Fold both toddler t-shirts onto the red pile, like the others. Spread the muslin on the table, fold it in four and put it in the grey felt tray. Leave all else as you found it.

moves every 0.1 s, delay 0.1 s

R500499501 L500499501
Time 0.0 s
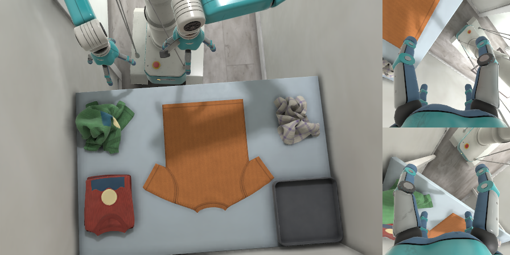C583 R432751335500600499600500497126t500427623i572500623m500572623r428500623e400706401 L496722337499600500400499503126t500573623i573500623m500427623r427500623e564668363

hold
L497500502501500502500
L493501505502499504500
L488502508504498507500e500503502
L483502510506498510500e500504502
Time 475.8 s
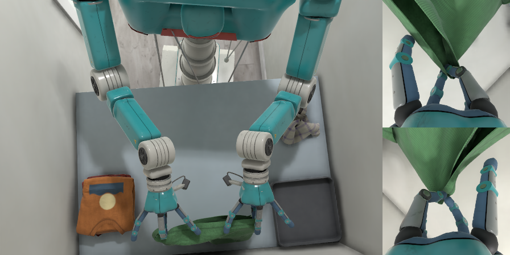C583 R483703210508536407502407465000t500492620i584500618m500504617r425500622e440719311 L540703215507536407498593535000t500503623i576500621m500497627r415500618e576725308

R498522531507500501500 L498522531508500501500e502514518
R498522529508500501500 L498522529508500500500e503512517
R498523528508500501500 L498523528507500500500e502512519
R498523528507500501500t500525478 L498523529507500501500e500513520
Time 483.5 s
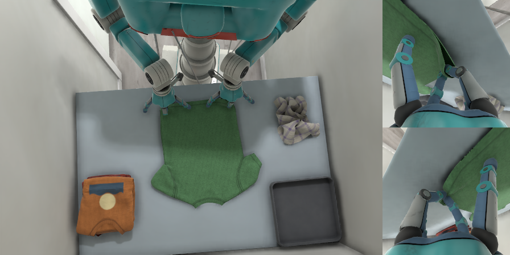C583 R476777300503594465507465406000t500492620i584500618m500502617r425500622e430745374 L533777305503594466493534594000t500502623i575500621m500496627r415500618e579744375

hold
hold
hold
hold
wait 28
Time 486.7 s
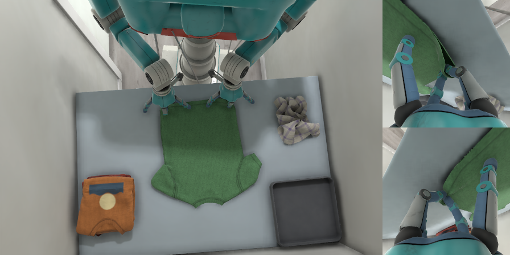C583 R476777300503594465507465406000t500492620i584500618m500502617r425500622e430745374 L533777305503594466493534594000t500502623i575500621m500496627r415500618e579744375

hold
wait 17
R500499501 L500499501
R500498503 L500499502e504500499
R500498505 L500500504
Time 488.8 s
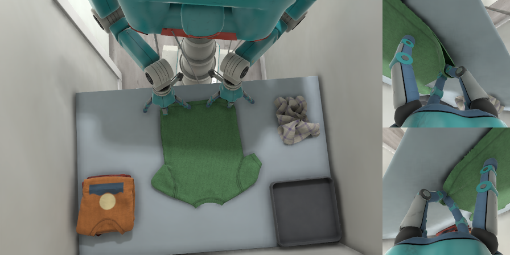C583 R476777301503594465507465406000t500492620i584500618m500502617r425500622e430745374 L533777305503594466493534594000t500502623i575500621m500496627r415500618e580744375

R500499506501500500500 L500499505
R499499507 L500499507501500500500
R499499507501500500500 L499500507
R499499507 L499500507
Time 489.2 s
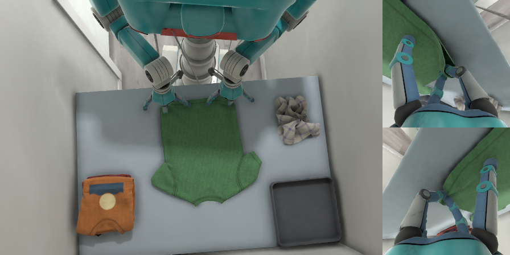C583 R475777303503594466507466406000t500492620i584500618m500502617r425500622e430744377 L533777308502594467493534594000t500502623i575500621m500496627r415500618e580743377

R499499506 L500500506
R499499505501500501500 L500499504
R499499504 L500499503501500500500
hold
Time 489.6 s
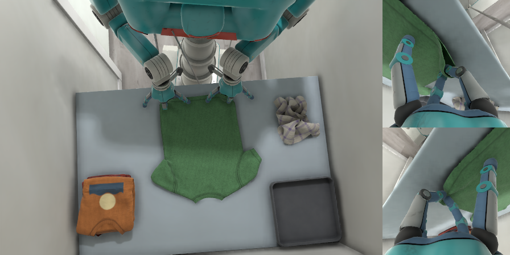C583 R475777305502594467507467406000t500492620i584500618m500502617r425500622e429744378 L533777310502594467493533594000t500502623i575500621m500496627r415500618e581743378

L500499501500500500500
L500499500
hold
hold
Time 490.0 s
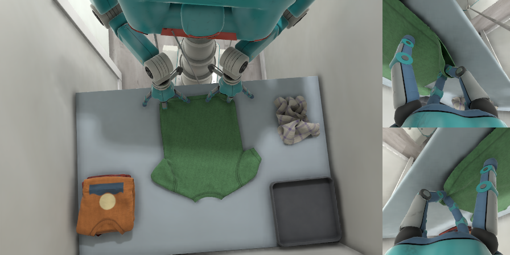C583 R475777306502595468507468406000t500492620i584500618m500502617r425500622e429744378 L533777310502594467493533594000t500502623i575500621m500496627r415500618e580743378

hold
hold
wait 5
R500499501 L500499502t500468470
R500499503t500519485i503500498m500478481r495500498 L500499504501500500500t500477479i505500498m500543459r497500498
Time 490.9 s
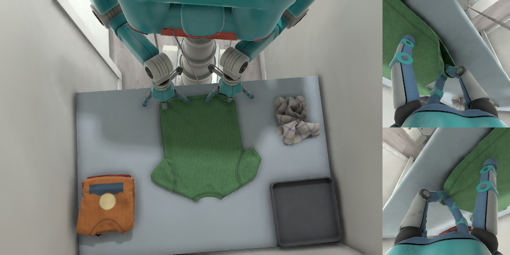C583 R475777306502595468507467406000t500492620i584500618m500502617r425500622e429744378 L533777310502594467493533594000t500502623i575500621m500496627r415500618e580743378

R499499505501500500500t500502497i504500497m500499498r486500492 L501500505t500498494i510500495m500522481r496500497
R498499507t500487502i509500493m500518505 L501500507501500500500t500518501i515500491m500496494r491500493
R498499508502500499500t500485503m500523507r486500491 L501499509502500500500t500521501m500480496r493500494
R499499509t500484503m500524507r489500492 L500499509t500522502i510500493m500475496r493500494
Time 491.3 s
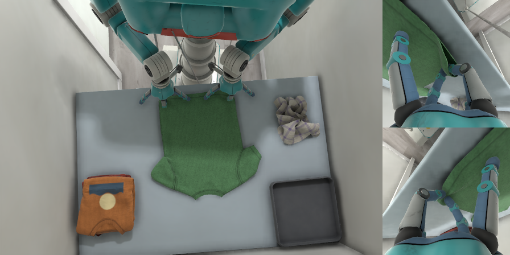C583 R474777309503595469507469405017t500483622i588500615m500513620r412500615e429744380 L533778313503595469493531595007t500515623i588500615m500495622r411500614e581743380

R499499510502500500500t500493501m500512503 L500499509502500500500t500511500i507500495m500479499
R499499510m500504501 L500499510t500502500m500491501r496500497
R499499510501500500500t500501500i504500497m500499500r498500498 L500499510501500500500t500498500i504500497m500499502
R498499510501500500500m500499500 L500499510501500500500
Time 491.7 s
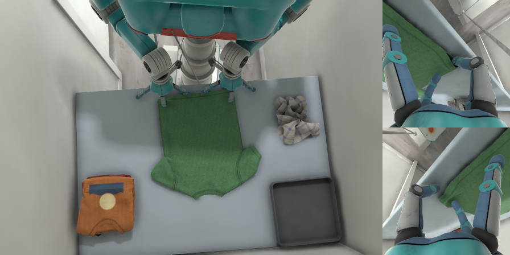C583 R474777313503596471507471405036t500475623i591500613m500525623r405500609e428744383 L533778317503596471493529595036t500524623i595500610m500475622r408500613e581742383

R499499507 L500498507r497500497
R500498504499499500500i503500497 L500498504499501500500t500499500r497500497
R500496502498499500500i503500497 L500496502498501500500r497500497
R499493501497499501500i503500497 L500493502497501500500r498500498
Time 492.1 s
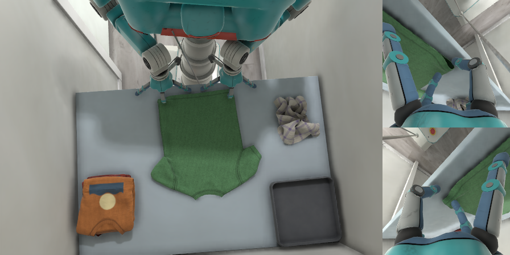C583 R474777315503595470508470405034t500476623i593500612m500524623r404500609e427743385 L533777319502595470494530595033t500523623i596500608m500477623r407500612e582741385

R500491501497499501500i502500498 L499491501497501499500
R500489501497499500500 L499490501497501499500
R500488501497499500500 L499488500497501500500r496500496
R500489500498499500500i502500498 L499489500498501500500
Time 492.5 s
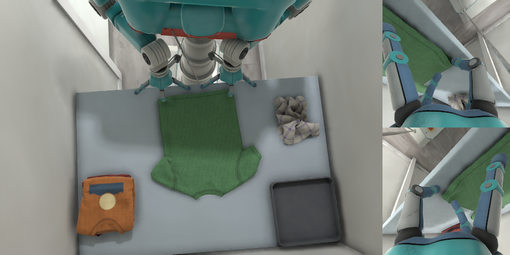C583 R473773315503594466509466407034t500476623i592500612m500524623r404500608e426743386 L533773320502594466495534594033t500523623i596500608m500477623r408500613e583741386

R500491500498499500500i504500496 L499490500498501499500
R500493500 L499493500
R500496500 L499496500
R500498500 L500498500
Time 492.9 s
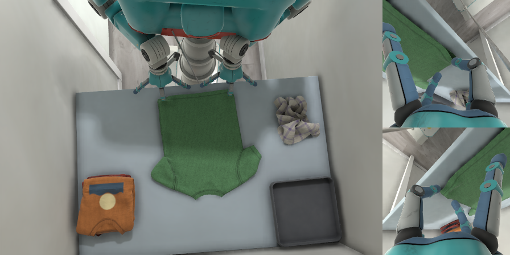C583 R473770315503593464510464407034t500476623i592500612m500524623r404500608e426743386 L532770320503593464497536593033t500523623i596500608m500477623r408500612e582741385

hold
hold
hold
R500498496500499501500t500503500m500497500 L498498499500501500500m500501500
R500497491500497501500t500506498i504500497m500490497r501500501 L496498497500502501500t500495498i499500501m500508497r497500497
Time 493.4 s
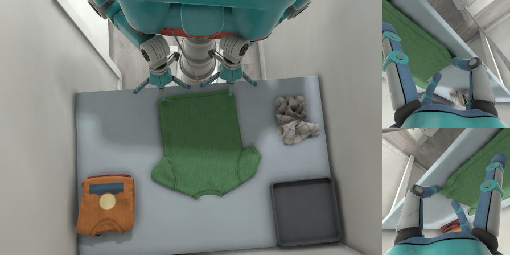C583 R473770315503593464511464407033t500477623i592500612m500524623r404500608e426743385 L532770320503593464497536593033t500523623i596500608m500477623r408500612e582741385

R501496483501495501500t500502500i504500496m500497500r499500500 L494497494500503501500t500498500i499500500m500502500r496500496
R501496478501494502500t500507497i503500497m500488495r501500501 L492496492500504501500t500494498i499500501m500510496r497500497
R500495474502492503500t500499501i502500498m500502501r499500500 L490496490500505501500t500501501i500500499m500498501r496500496
R500495471502491503500 L489496489500506501500i503500497
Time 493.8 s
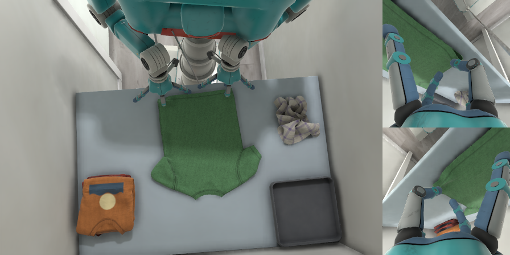C583 R474769308503594466519466408020t500482621i595500610m500516621r404500609e427744378 L529769317500593464501536593022t500519622i594500610m500483621r408500612e581742383

R500494470502491503500 L489495489500506501500i503500498
R501494471501492503500r499500499 L489495490500506501500i502500498
R501494471501492503500 L489495490499506501500i502500498e496503484
R500494471502491503500 L489495490499506501500e497503483
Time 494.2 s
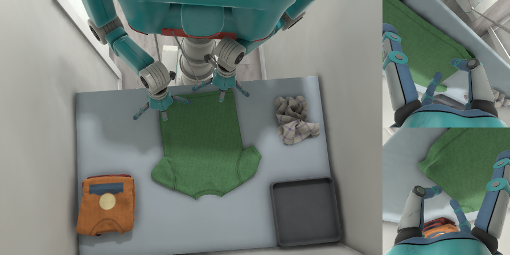C583 R474767293503595469534470411027t500479623i596500609m500520623r404500608e428744360 L524767312495593464510536593028t500521623i596500609m500480623r408500612e577744375

R500494470502491503500 L489495489500506501500
R500494470501491502500 L489495489500505501500
R500494471501491502500 L489495489500505501500
R500494471502492503500 L489495490500506502500
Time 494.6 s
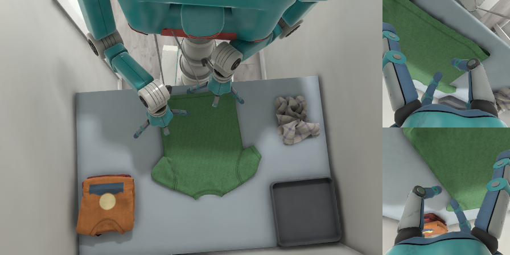C583 R474765282504596471545473415027t500479623i596500609m500520623r404500608e428742350 L519766307491593464516537592028t500521623i596500608m500479623r408500612e576745370

R501494471502492503500 L489495490500506501500
R501494471501491503500 L489496490500506501500
R500495474501492503500 L490495490500505501500
R500495477501493502500 L491495492500504501500
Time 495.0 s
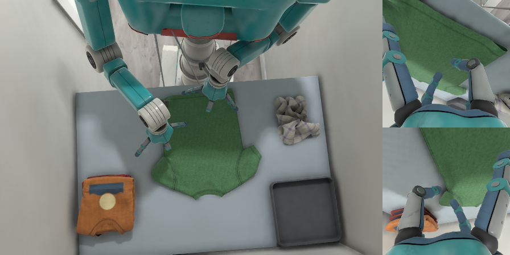C583 R474763268502597475558478422027t500479623i596500609m500520623r404500608e429736334 L514764302486593466524537590028t500521623i596500608m500479623r408500612e572745363

R501495482501495501500 L493497494500504501500
R500496488501496501500 L496498496
R500498495500498501500 L498498498
R500499499 L499498500
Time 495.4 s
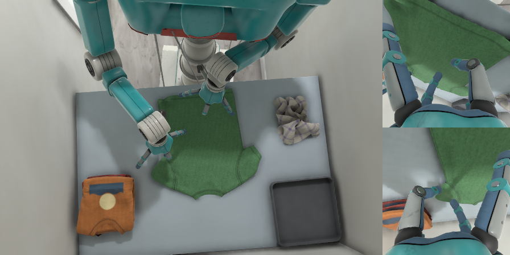C583 R475762262502597476563480425027t500479623i596500609m500520623r404500608e430733329 L512763300484593466527537589028t500521623i596500608m500479623r408500612e571745360

hold
hold
Le504500497
Le514499483
Le524498468
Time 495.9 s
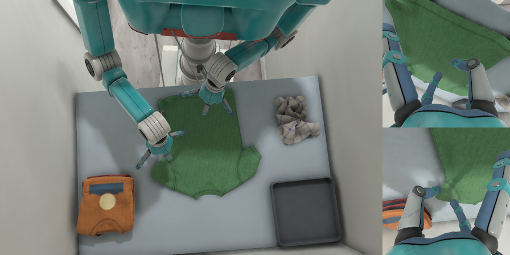C583 R475762262502597476563480425027t500479623i596500609m500520623r404500608e430733329 L512763300484593466527537589028t500521623i596500608m500479623r408500612e571745359

L501499500500501500500e527495461
Le526492459
L500499500500500500500e523489458
Le520486458
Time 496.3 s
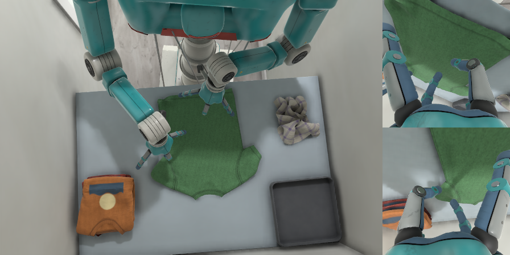C583 R475762262502597476563480425027t500479623i596500609m500520623r404500608e430733329 L512763300483593466528537589028t500521623i596500608m500479623r408500612e584741339

Le518483458
L501499501e515480459
Le512477459
L501499500e508480468
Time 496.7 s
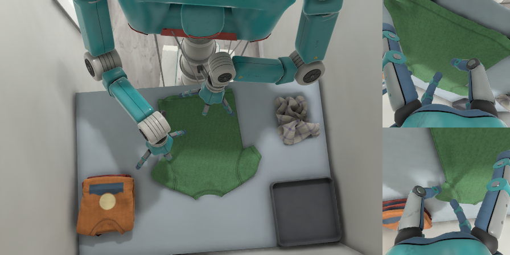C583 R475762262502597476563480425027t500479623i596500609m500520623r404500608e430733329 L512763300484593466528538589028t500521623i596500608m500479623r408500612e590733321

Le504490484
hold
hold
hold
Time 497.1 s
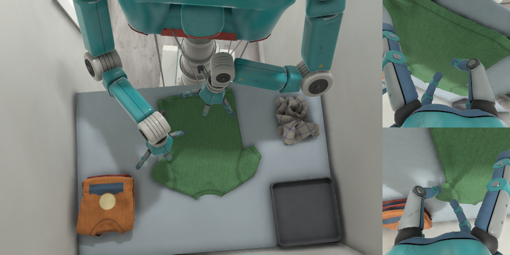C583 R475762262502597476563480425027t500479623i596500609m500520623r404500608e430733329 L512763300483593466528537589028t500521623i596500608m500479623r408500612e591730317

hold
Re489494493
Re477487485
Re473482481
Re474480480
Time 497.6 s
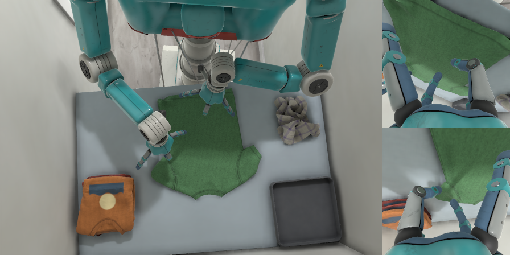C583 R475762262502597476563480425027t500479623i596500609m500520623r404500608e425730326 L512763300483593466528537589028t500521623i596500608m500479623r408500612e591730317

R500498500e476478480
Re478476480 L500499501
Re485480485
hold
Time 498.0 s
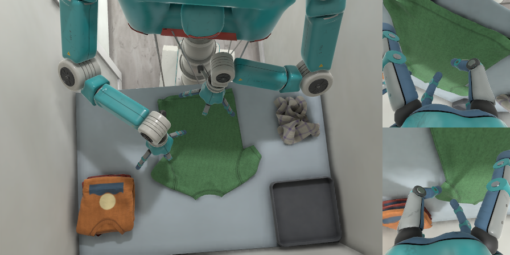C583 R475762262501597476563480425027t500479623i596500609m500520623r404500608e414719315 L512763300483593466528537589028t500521623i596500608m500479623r408500612e591730317

R500499501
hold
hold
R499498498500498500500 L497499501500502500500
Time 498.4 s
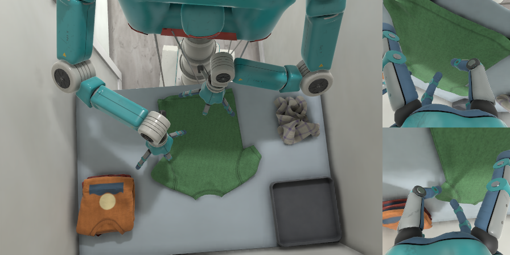C583 R475762262502597476563480425027t500479623i596500609m500520623r404500608e413718315 L512763300483593466528537589028t500521623i596500608m500479623r408500612e591730317

R499498496501496501500 L494499501501505499500
R498499494502493501500 L490499502501508498500
R498500492502490501500 L487499503502511497500
R497499490502488502500 L484499503502513497500
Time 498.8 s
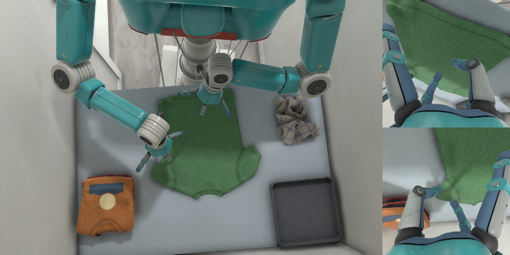C583 R474762261502597478568482429027t500479623i596500609m500520623r404500608e413717314 L509763300483593468534536587028t500521623i596500608m500479623r408500612e589729316

R497499490503487502500 L482499503502514497500
R497500490503487502500 L482500504502515496500
R497500490503487502500 L482501504503515496500
R497500490503486502500 L482501504503515496500
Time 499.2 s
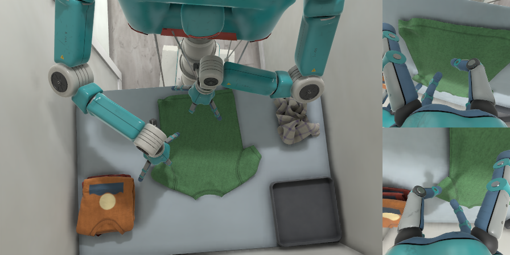C583 R473762256503598483582488444027t500479623i596500609m500520623r404500608e414712309 L501764302482595476556530577028t500521623i596500608m500479623r408500612e580726310

R498501491503486502500 L483501503503515497500
R498501492503487502500 L483501503502515497500
R498501493503487502500 L483501504502515496500
R498501493503487502500 L483501504503515496500
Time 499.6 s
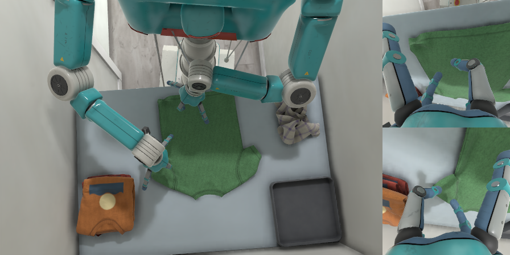C583 R472763252503599488592493462027t500479623i596500609m500520623r404500608e416709306 L493765303482597484573524564028t500521623i596500608m500479623r408500612e573723306

R498502493503487503500 L483501503503515497500
R499502494503486503500 L483502503502515497500
R499502495503486502500 L483502504502515496500
R499502496503488501500 L482502504502514495500
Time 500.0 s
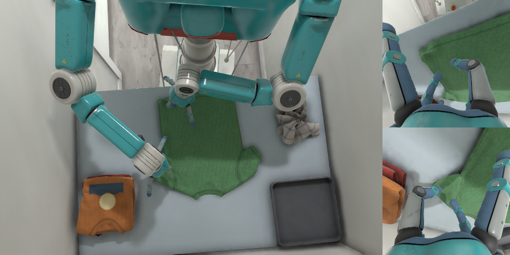C583 R471765249501600493598498481027t500479623i596500609m500520623r404500608e419706303 L486766305485598491587517546028t500521623i596500608m500479623r408500612e564720303

R498503496502489501500 L481503503502514495500
R499504496502490501500 L480505503502514494500
R499505496502490500500 L481506503502514494500
R499507497502490500500 L484507503502514494500
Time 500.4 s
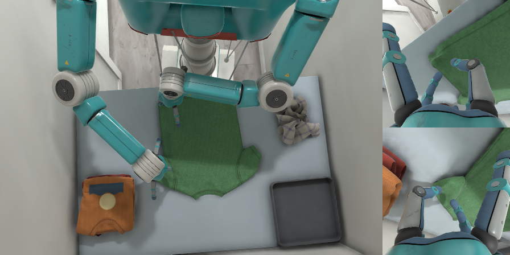C583 R471767246500600497600500498027t500479623i596500609m500520623r404500608e422704302 L477769306492600497596508527028t500521623i596500608m500479623r408500612e552715303

R499510498502490501500 L489509502501513495500
R500514500 L494513502501509496500
R501517501501498500500 L499515501
R500516501 L500514501500500499500e496499501
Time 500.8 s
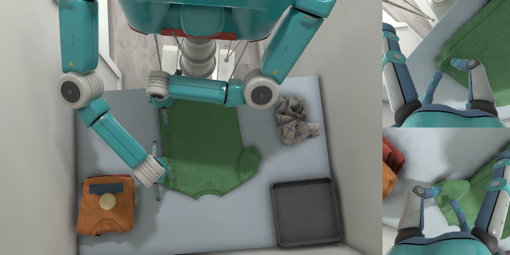C583 R470773246500600500600500509027t500479623i596500609m500520623r404500608e426705302 L474774307499600500599501511028t500521623i596500608m500479623r408500612e546714305

R500511501 L500511501500500499500e496497498
R500506501 L500505500e497498499
R499501501499500500500
hold
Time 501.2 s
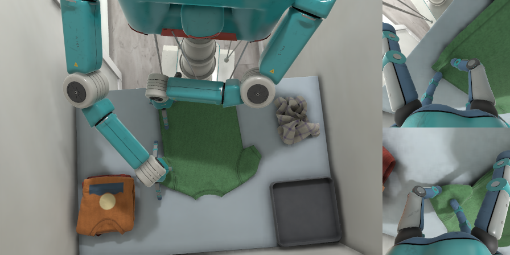C583 R470777246500600500600500509027t500479623i596500609m500520623r404500608e427706302 L473778307500600500599500511028t500521623i596500608m500479623r408500612e545713305

hold
L500499501
hold
hold
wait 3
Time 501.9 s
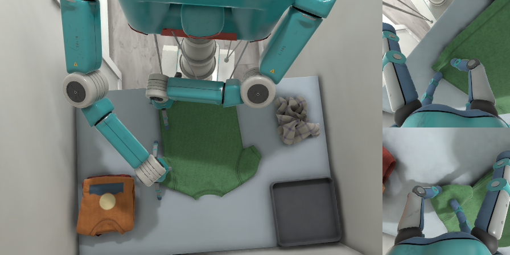C583 R470777246500600500600500509027t500479623i596500609m500520623r404500608e427707302 L474778307500600500599500511028t500521623i596500608m500479623r408500612e545713305

R500500501 L500500501
R500501501 L500501501
R501502501 L500502501
R500502501
R500501501 L500501500
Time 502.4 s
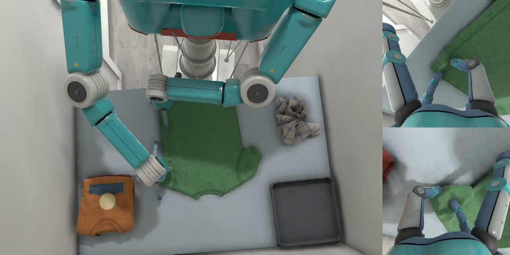C583 R470778246500600500600500509027t500479623i596500609m500520623r404500608e427707302 L474779307500600500599500511028t500521623i596500608m500479623r408500612e545714305

R500501501 L500501500
R501501501 L500501501
R500502501 L501501501
R500502500 L501502501
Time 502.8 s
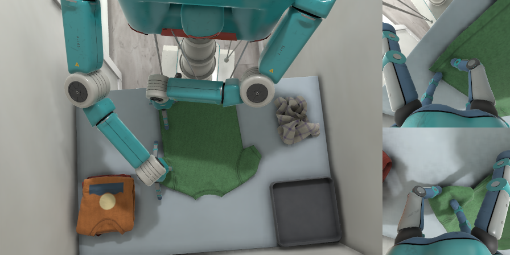C583 R470779246500600500600500509027t500479623i596500609m500520623r404500608e428707302 L474780307500600500599500511028t500521623i596500608m500479623r408500612e545714305

L500501500
L500500500
R500499501
Rm500501500
Rm500502501
R501500501t500504500m500496500 Lt500496501m500504501
R502501501 L502501501t500496500
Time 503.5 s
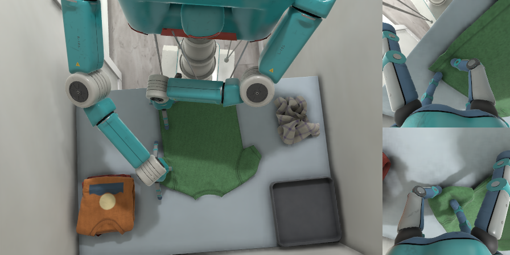C583 R470780246500600500600500509027t500479623i596500609m500520623r404500608e428707303 L474780307500600500599500511028t500521623i596500608m500480623r408500612e545714305

R502501501t500504500 L503501501t500495500
R502501501t500505500m500497501 L504501500t500495500m500505500
R502501501m500497501 L503502500t500496500m500505500
R502501501t500505500 L503502500t500496500m500505500
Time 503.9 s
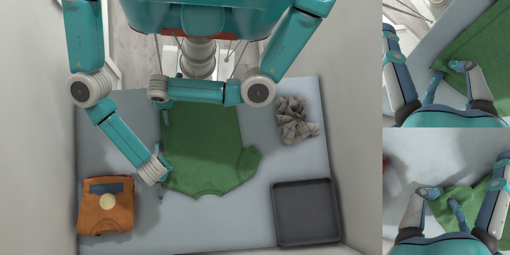C583 R472780246500600500600500509016t500485623i596500609m500514622r404500608e429708302 L474780307500600500599500511016t500514623i596500608m500485623r408500612e546714305

R501501501t500505500m500497501 L504501501t500496500m500504500
R501502501t500505500m500497501 L504501501t500496501m500504501
R502502501t500505500 L503502500t500497501m500504501
R502501501t500506500m500497501 L503502500t500496500m500505500
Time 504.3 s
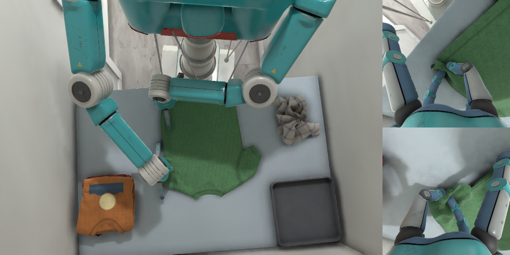C583 R472780246501600499600500509008t500489624i596500609m500510622r404500608e430708302 L475780307500600500599500511007t500510623i596500608m500489623r408500612e547715305

R501502501t500506499m500497501 L503502500t500495500m500506500
Rt500507499m500497501 Lt500495500m500501500
Rt500509495m500492496r501500501 Lt500498499m500503499
R499502501t500523485i496500503m500474481r504500504 L502503500t500485490i498500502m500523485r497500498
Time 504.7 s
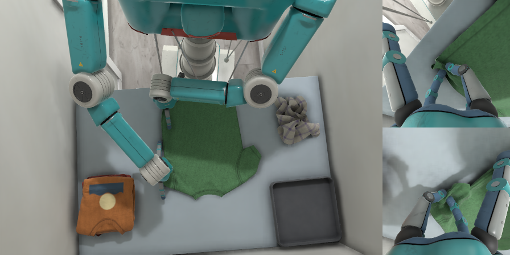C583 R473780246500600499600500509002t500492625i596500609m500508623r404500608e431707302 L476780307500600500599500511002t500507624i596500608m500491624r408500612e547715305

Rt500533471i495500504m500462461r505500504 Lt500474479i495500504m500538467r499500500
Rt500535468i495500504m500460455r505500504 Lt500467469m500543450r503500502
Ri495500504r505500504 Li495500504m500543451r506500504
Ri495500504r505500504 Li495500504r506500504
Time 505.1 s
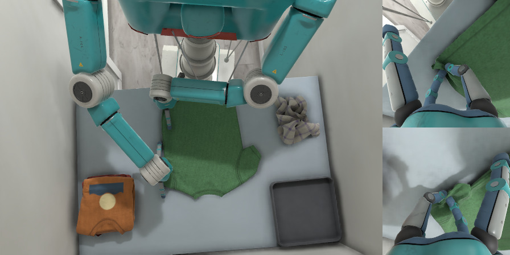C583 R473780246500600499600500509000t500494624i592500612m500507622r409500613e431707302 L476780307500600500599500511000t500506623i592500612m500493623r410500614e548715305

Ri494500504r505500504 Li495500504r503500502
Ri494500504r506500504 Li494500504
Ri494500504r505500503 Li494500504r499500499
Ri494500503 Li494500504
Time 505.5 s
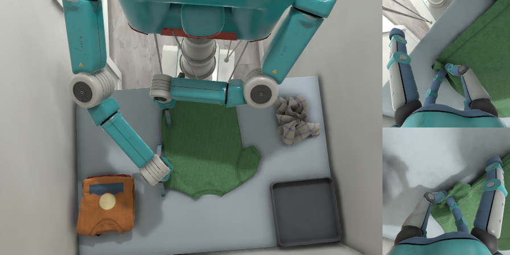C583 R473780246500600499600500509000t500494624i585500617m500507622r414500617e431707302 L476780307500600500599500511000t500506623i586500616m500493623r417500619e548715305

Ri494500503r504500502 Li494500503
R500499501i494500503r504500502 L502501500
R500496501i495500503r505500502 L502499500500500500500i497500502
R501491500r504500502 L503496501500500501500i496500502
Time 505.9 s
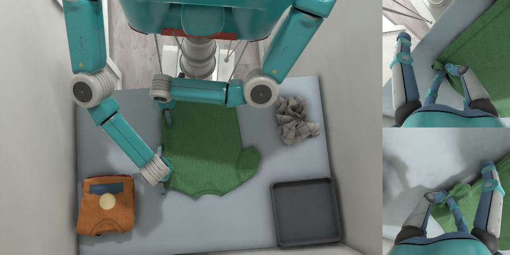C583 R473780246500600500600500509000t500494624i579500620m500507622r419500619e430707302 L476780307500600500599500511000t500506623i580500620m500493623r419500620e548715304

R504485500r504500502 L503492501499500502500
R506481501r503500502 L503490501499500503500i498500501
R507480502501500500500 L504490501500500504500i499500500
R508481502 L504490502500500504500i499500500
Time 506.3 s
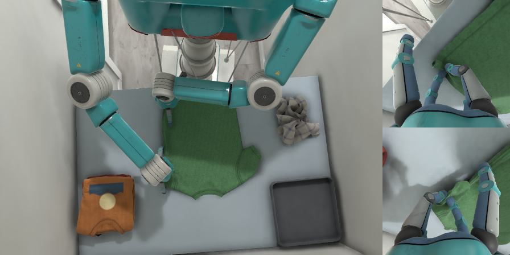C583 R475774246500600500600500509000t500494624i576500622m500507622r423500622e429705301 L477777307496600499599504511000t500506623i577500621m500493623r419500620e552715303

R511482502499500500500 L505491502499500505500
R513484502498500500500 L505493502499500506500i499500500
R515485502498500500500r499500499 L506493501500500506500
R517487503498500499500 L506494501500500506500
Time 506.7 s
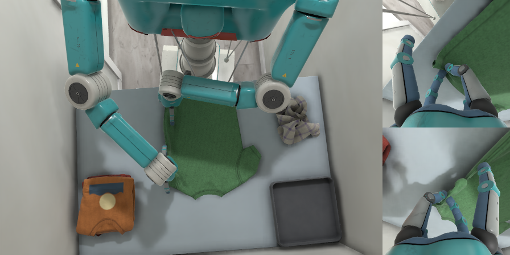C583 R480767247500600499600500509000t500494624i576500622m500507622r424500622e431703300 L479774308488599498599512511000t500506623i575500622m500493624r419500620e558716301

R517489503498500499500r500500499 L506495502499500505500
R515491503r501500500 L505496502499500504500t500468470
R511493502499500500500 L503497502500500503500
R506496501499500500500 L502498501500500502500
